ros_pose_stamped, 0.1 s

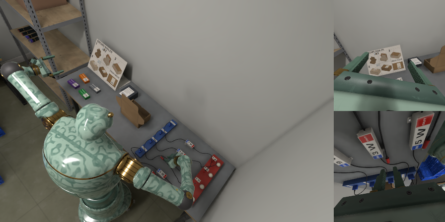R 373 -340 81, 14 56 -81, -97 23 0, 21. L 392 631 403, 95 -29 -7, -30 -86 -41, 110. Base. Camera -210 -415 1394, 58 18 -80, 49 -85 17
right_pose: {position: {x: 0.3730, y: -0.3404, z: 0.0809}, orientation: {x: -0.592, y: 0.746, z: 0.188, w: 0.240}}
right_gripper: {position: 0.0212}
left_pose: {position: {x: 0.3924, y: 0.6311, z: 0.4034}, orientation: {x: -0.685, y: 0.258, z: -0.680, w: 0.042}}
left_gripper: {position: 0.1100}
base: {forward: 0.0000, left: 0.0000, turn_left: 0.000}

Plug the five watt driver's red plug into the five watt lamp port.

right_pose: {position: {x: 0.3723, y: -0.3403, z: 0.0813}, orientation: {x: -0.592, y: 0.746, z: 0.187, w: 0.241}}
left_pose: {position: {x: 0.3910, y: 0.6314, z: 0.4037}, orientation: {x: -0.685, y: 0.257, z: -0.681, w: 0.042}}
base: {forward: -0.0527, left: 0.0109, turn_left: 0.000}
